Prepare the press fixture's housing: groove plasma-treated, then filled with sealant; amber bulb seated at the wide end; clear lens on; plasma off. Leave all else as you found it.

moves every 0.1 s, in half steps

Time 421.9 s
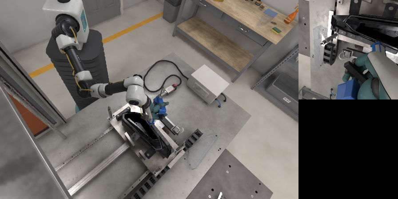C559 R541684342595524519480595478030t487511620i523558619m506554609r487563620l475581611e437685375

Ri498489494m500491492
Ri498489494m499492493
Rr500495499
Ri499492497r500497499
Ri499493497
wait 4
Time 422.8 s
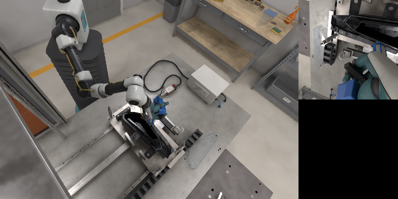C559 R541684342595524519480595478028t487511620i522554617m506553607r487562620l475580611e437685375

R495478508
R497460510
R501440514
R502434520
R503440534502490498500
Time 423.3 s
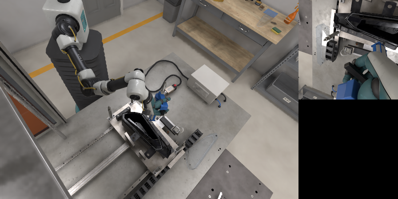C559 R542674345595524519480595477027t487511620i522554617m506553607r487562620l475580611e442683377

R502454548498482496500
R498472566495470493500
R495486576493466491500
R492496584491462493500
R490504585486462495500
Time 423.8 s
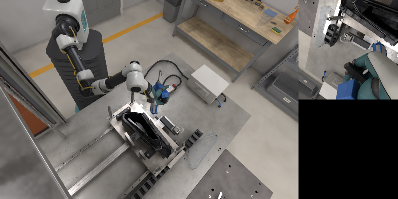C559 R542670362589520541493594467027t487511620i522554617m506553607r487562620l475580611e440684376

R488510591484462495500
R486516593484462495500
R481520595484462495500
R479526597484462497500
R477532600486462495500
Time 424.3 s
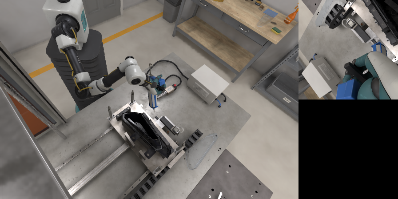C559 R539677384574523563511588455027t487511620i522554617m506553607r487562620l475580611e434689375

R477534602489462493500
R475536604489462493500
R472538606489462493500
R473540604489464491500
R471542604491464489500
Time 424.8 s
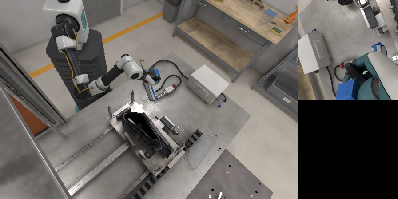C559 R532687409554525580532582453028t487511620i522554617m506552607r487561620l475580611e430698378

R469542604493464489500
R467542601493464489500
R467544601493466489500
R465546603493466489500
R465546603495466488500
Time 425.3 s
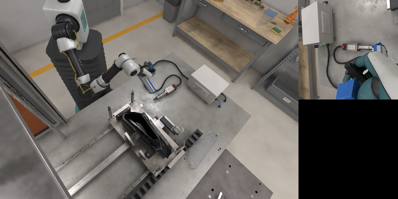C559 R524699434532525591553575461028t487511620i522554617m505552607r487561620l475580611e427713390

R463546601495466488500
R463546601495468488500
R465542595495470490500
R476526566495480491500
hold
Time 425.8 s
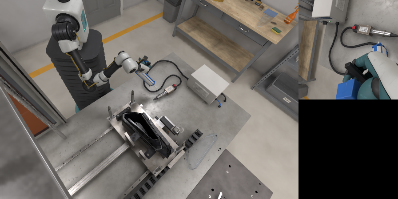C559 R517710454513525596567569473028t488511620i522554617m505552607r487561620l475579611e425727412

R496496504
hold
hold
hold
hold
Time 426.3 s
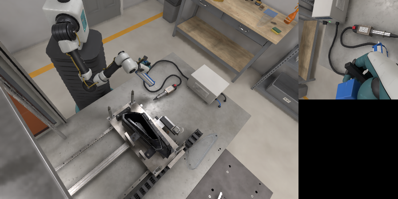C559 R517710454513525596567569473028t488511620i522554617m505552607r487561620l475579611e425728413

R500496504
hold
hold
hold
B500501499
B501505491
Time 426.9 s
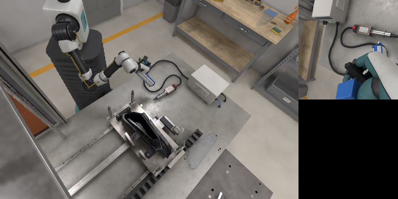C559 R517710454513525596567569473028t488511620i522554617m505552607r487561620l475579611e425728413

B502513476
B504523458
R497492510496500500500 B506531444
B507537434
B508540428
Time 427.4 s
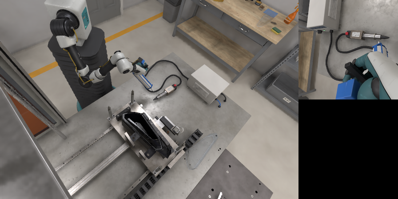C559 R513710448528525593563568462028t488511620i522554617m505552607r487561620l475579611e417728423

B508539429
B507535436
R501498494 B505529446
B503521462
B502511480
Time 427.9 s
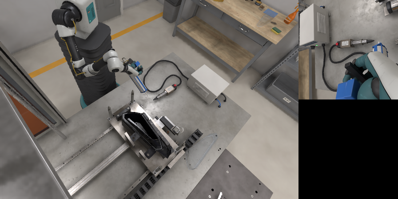C559 R506710441546526585553568450028t488511620i522554617m505552607r487561620l475579611e406728435

hold
hold
hold
hold
hold
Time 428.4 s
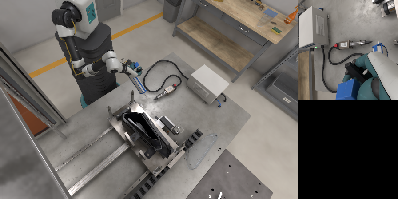C559 R505710440547525584553568450028t488511620i522554617m505552607r487561620l475579611e406728436

hold
hold
hold
hold
R476514520500502500500
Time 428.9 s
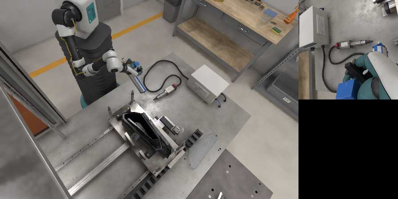C559 R506710441547525584553568450028t488511620i522554617m505552607r487561620l475579611e406728436

R454536538500506496500
R439556551502508496500
R439558551503508494500
R444560545501506494500
R452560538499504492500
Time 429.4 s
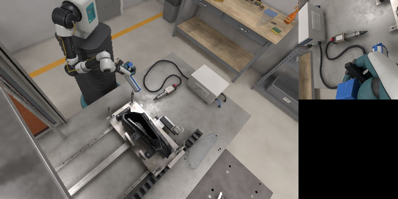C559 R495721449552522582553567448028t488511620i521554617m505552607r487561620l475579611e387734449

R470560525493504487500
R485562515487502483500
R497560506482500478500
R500558502478500476500
R502554500478500474500
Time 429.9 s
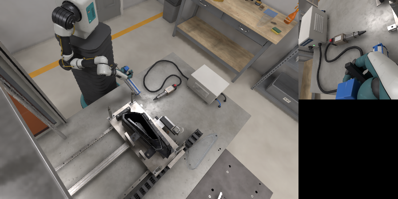C559 R490738453557521580562553442028t488511621i521554617m505552607r487561620l475579611e374735462

R502552502478500474500
R502550502478500474500
R500548502478502474500
R500546500478502472500
R500544500478502474500
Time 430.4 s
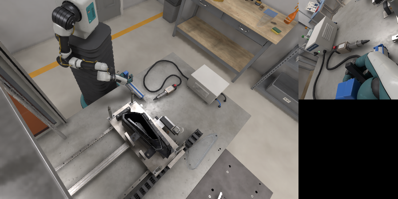C559 R490751453562520576571528435028t489510621i521554617m505552606r487560620l475578611e369734467

R500528500484500482500
hold
hold
hold
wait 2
R502496500
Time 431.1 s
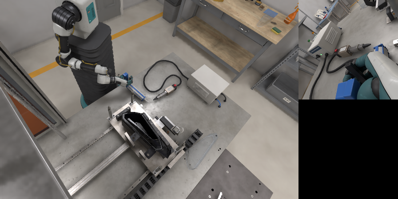C559 R490755453563520575573518434028t488510621i521554617m505552606r487560620l475578611e368734467

R502496498
hold
hold
hold
R498506504495502491500
R495516506493502485500
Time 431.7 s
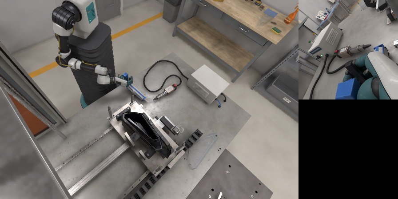C559 R490755453564520575573517433028t489510621i521554617m505552606r487560620l475578612e368734466

R491526507492502481500
R491526505490502481500
R491530505490502481500
R494528503489502483500
R496516502
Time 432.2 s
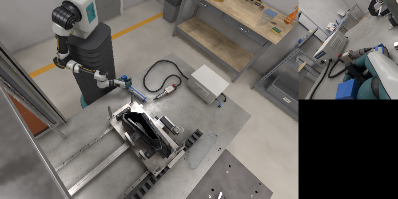C559 R489763454568514572572500431028t488510621i521554617m505552606r487560620l475578612e366733463

R500504502494500495500
hold
R502496502
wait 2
R500498502500500500500t500508500i500496499m500497498r500499500l502498500
Rt500501500i500499500m500499500r500499500l500501500
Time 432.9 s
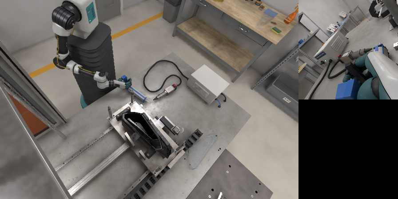C559 R488764453568514572572499431031t488507620i522555617m506552606r487560620l474578612e366733462

Rt500499500i500502500m500502500r500502500l500502500
Rt499499500i500503500m500503500r500505500l500503499
Rt507493502i500517505m501512507r500512501l500511497
Rt516479499i500543507m500544516r499533503l497529488
Rt526472492i500547500m501556512r498540501l498531485
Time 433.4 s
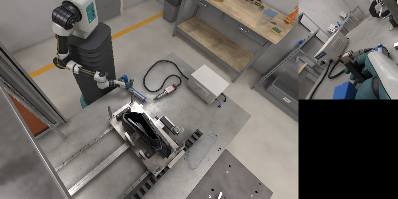C559 R488764454568514572573499431068t495493621i522580625m507571618r487576622l473590609e366733461

Rt522478492i499534495m497534506r500525500l498522488
Rt511491496i499509498m497513500r501515497l501505497
R502498500t506498499i500498501r502508498l500498501
Rt499506504i500495502
Rt505509506l500499501
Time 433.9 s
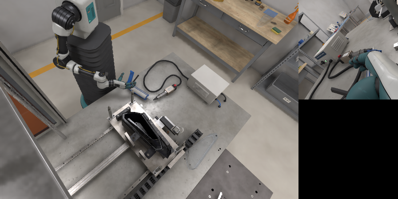C559 R488764453568514572573499431096t516477617i521608623m504608624r488609620l472604602e366733461

R502498502t499510506
Rt499507504
hold
hold
hold
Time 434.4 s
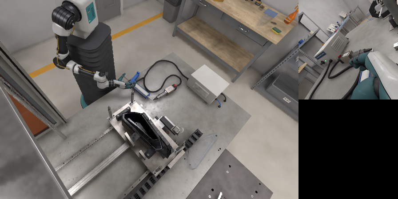C559 R488764454568514572573499431096t515485622i521608623m504608624r488609620l472606601e366733462

R496466496498498502500t500505502i500495502m500495501r500496501l500496502
R491436491496496504500
R491438489485490509500i500499500m500499500r500496501
R493466491479486514500t500515504i500494502m500497501
R497488492472486520500t500502500i500497501m500498500
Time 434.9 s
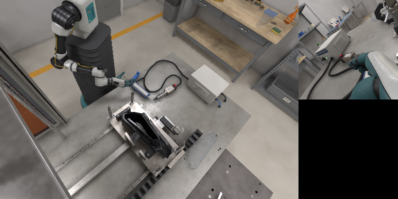C559 R486755451562526574577497437092t515496625i521602625m504603625r488604621l473599605e363731460

R497492492470486521500t500498499i500499500m500499500
R497494492470486523500
R495494491470486523500i500504499
R495494491470488523500
R493494491470490523500
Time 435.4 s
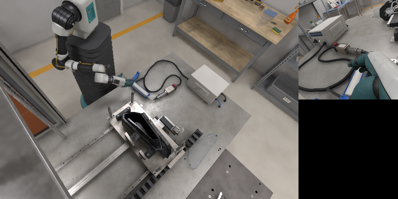C559 R484755449546555570584498446096t516491624i521602625m504603625r488604621l473599605e365732458

R493494491472490526500
R493494489472490526500
R493494489472492526500
R491496489472492526500t501499500
R491494489470492525500t500499500
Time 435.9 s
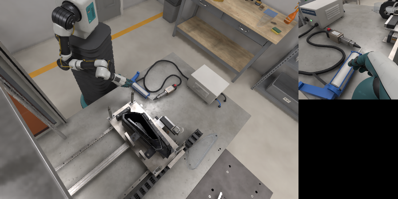C559 R480755445528577557587504452096t516490624i521603625m504603625r488604621l473599605e372734460

R489494489469492527500
R489496489471492528500
R489496489474492526500
R495496493482494518500
R498496498
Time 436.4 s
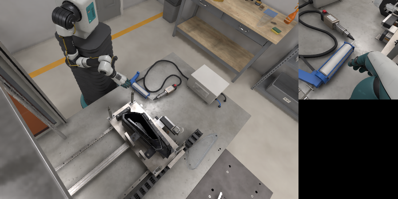C559 R477755442509591541588512455096t515490624i521603625m504603625r488604621l473599605e384737467

hold
hold
B500502499
B501510497
B502521493
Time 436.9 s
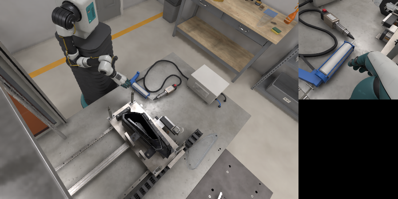C559 R477755443509591542588512455096t515490624i521603625m504603625r488604621l473599605e385737469

B503532490
B504541487
B506550484
B507558481
B507563479
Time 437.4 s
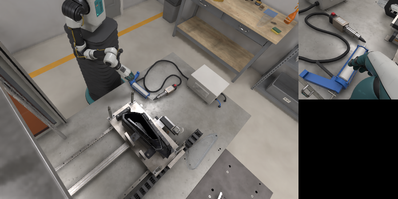C559 R485755462511591541586512450096t515490624i521603625m504603625r488604621l473599605e394737490

B507567478
B508568477
B508567478
B507565478
B507561480
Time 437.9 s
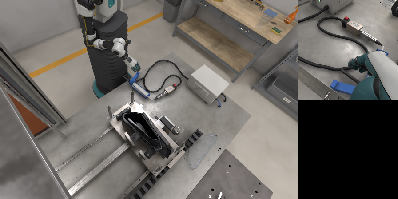C559 R496755484514591540582512444096t515490624i521603625m504603625r488604621l473599605e407737520

B506556482
B505548485
B504538487
B503529490
B502517494
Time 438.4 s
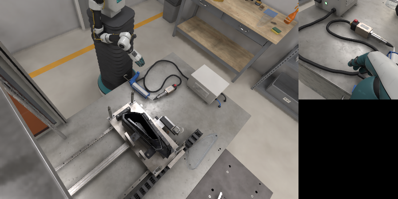C559 R505755500516591539579512439096t515490624i521603625m504603625r488604621l473599605e418737540

hold
hold
hold
hold
hold
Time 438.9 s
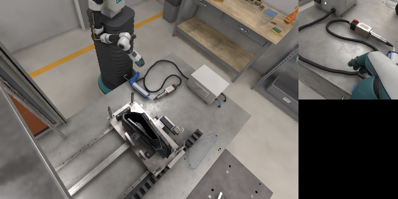C559 R504755499516591539579512439096t515490624i521603625m504603625r488604621l473599605e419737542

hold
hold
hold
hold
R508516473489498507500t500503501m500499500r500498500l499502499
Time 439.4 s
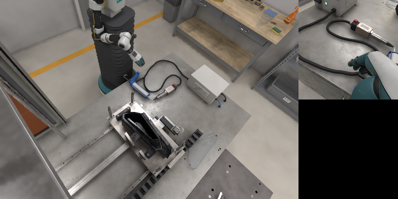C559 R505755500516591539579512439096t515490624i521603625m504603625r488604621l473599605e419737542

R517536445477494512500t500508502i500498501m500498501
R525552426469492515500t500502500m500498500
R521558426468494517500t500503501i500499500m500499500
R518566437475494514500t499497499l500502499
R512568455481496510500
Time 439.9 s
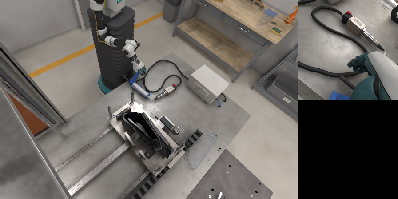C559 R509769483503598519581509442092t515494625i521601625m504601625r488602621l472600605e427737538

R506548474488498505500
R503522492t500499500
hold
hold
hold
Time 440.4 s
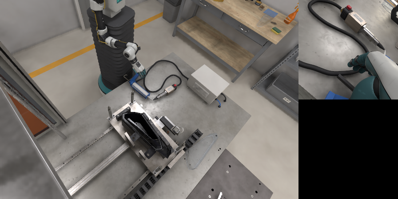C559 R509774481502599515581507441094t515492624i521601625m504601625r488602621l472601604e428737538

R500530502492500495500
R500560502485500491500
R498572504487500491500
R500552504
R500528502
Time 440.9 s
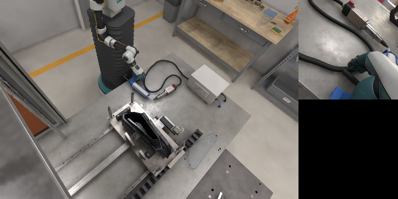C559 R509786481507599508581499441094t515492624i521601625m504601625r488602621l472601604e425737542

hold
hold
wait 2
R500500502
R500502502
R502504500
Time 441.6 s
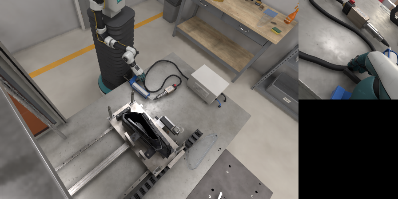C559 R509787481507599508581499441094t515492624i521601625m504601625r488602621l472601604e425737542

R502504500
R502506500
R500494502
hold
hold
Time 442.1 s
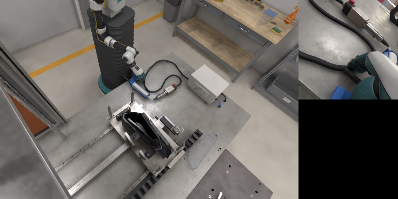C559 R509787481507599508581499441094t515492624i521601625m504601625r488602621l472601604e425737542

hold
hold
hold
hold
R502502502
R502504502
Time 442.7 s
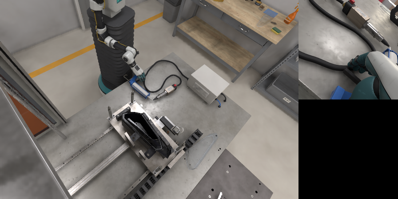C559 R509787480507599508581499441094t515492624i521601625m504601625r488602621l472601604e425737542

hold
hold
Rt500504500i500495500m500495500r500494500l500496502
hold
Rt500504500i500496500m500495500r500495500l500496502
Rt500504500i500496500m500494501r500494500l500497502
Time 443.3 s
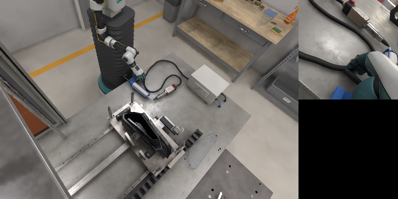C559 R509787480507599508581498441086t515497625i521596625m504600625r488597621l472597606e425737542

Rt500504500i500495500l500497502
Rt500504500r500495500l500497501
Rt500503500i500496500m500495500r500495500l500497501
Rt500499500i500495500r500495500l500494501
Rm500499500r500495500l500495500
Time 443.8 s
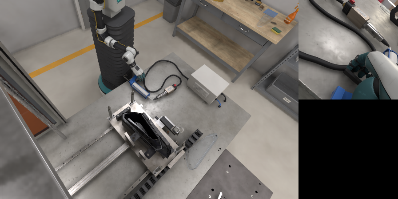C559 R509787481507599508581499441077t515501625i521590625m504596625r488588621l473588609e425737542

Rt500504500i500498500m500501500r499500500l500502499
Rt501515500i500493500m500498500r500502500
Rt501525499i500488500m500493500
Rt501527499i500486500m500492500r500499500
Rt501526498i500484500m500494500r500498500l500498501
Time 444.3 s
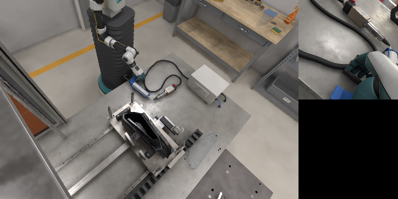C559 R509787481507599508581499441069t515506625i521589625m504591625r488588621l473590609e425737542

Rt501525497i500483499m500495499r500496500l500497501
Rt501524497m500497500l500496500
Rt501524497i499481499m500496500r500496500l500496500
Rt501524496i499481499m500496500r500496500l500497500
R500494498502500498500
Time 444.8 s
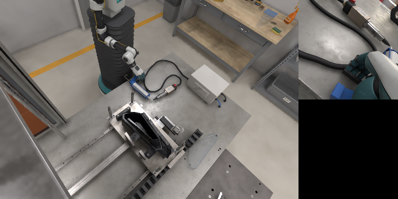C559 R509788481507599508581499441062t516510625i521588625m504586625r488583621l473584609e425737542

R495480493509500491500
R489466487518500482500t501525496i499480499m500495500r500497500l500498500
R483456484524500476500
R481454484528498476500
R482454482528498476500
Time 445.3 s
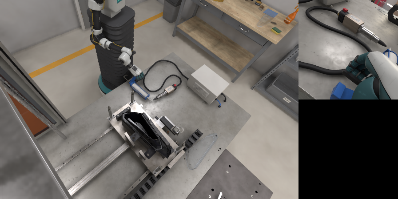C559 R507781478521595522581496441060t515511625i521586626m504585625r487582622l473582609e415735532

R480458480528498476500
R478460480528498476500
R476460478528498476500
R474460476528498478500
R474462474528498478500
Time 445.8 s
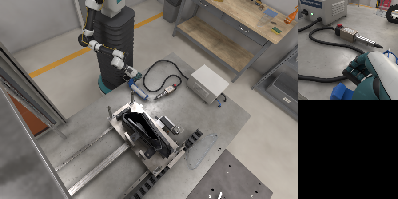C559 R502771474538582542580493441059t515511625i521586626m504585626r487582622l473582609e398726513

R472466471528498478500
R469468469528498478500
R467472467528498478500
R469474465526498478500
R467478463528498478500
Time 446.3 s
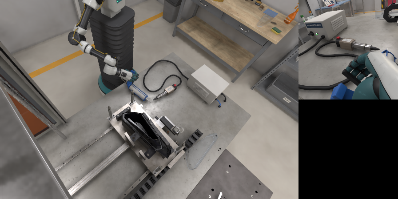C559 R495764467552562559579491440059t514511624i521585626m504585626r487582622l473582609e389710497

R467480461528496478500
R468482459528496478500t505525496i500483498m500497499r500497500
R468486459528498476500
R466490459528498476500
R464496459528498476500
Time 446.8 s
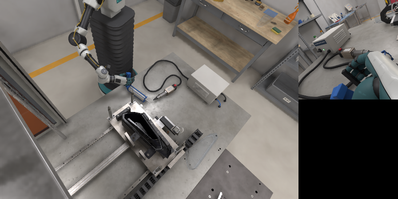C559 R487761457560537570578489439059t514511624i521585625m504584625r487582622l473582609e395708490

R467500463526496478500
R469502465526498480500
R478502478519498488500
R489500491510498495500
R498500504
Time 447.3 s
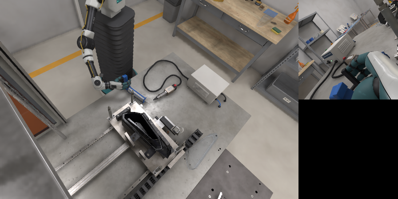C559 R481760449563516576577488438058t516512624i522586625m504585625r487582622l473582609e408710487

hold
hold
R492500495
R487500487
R484502482t502523496i498481498m500496499r500496499
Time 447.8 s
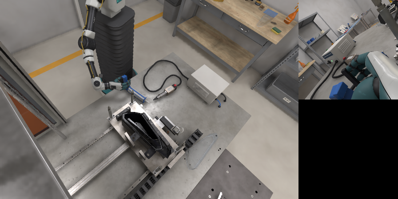C559 R480760449563515576578488438058t516513624i522586625m504585625r487581622l473582609e411710486

R485502485
hold
hold
hold
R500494504500500500500
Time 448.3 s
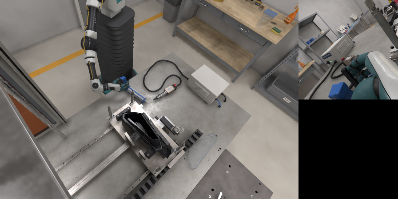C559 R478761445563515576578488438058t517513624i521586625m504585625r487578621l473582609e416708484

hold
hold
R502496504t500523496m501496500
Rt500519497i500484499m501497500
Rt500508499i500493500m500499500
Rt500499500i500501500m500501500r500501500l500501500
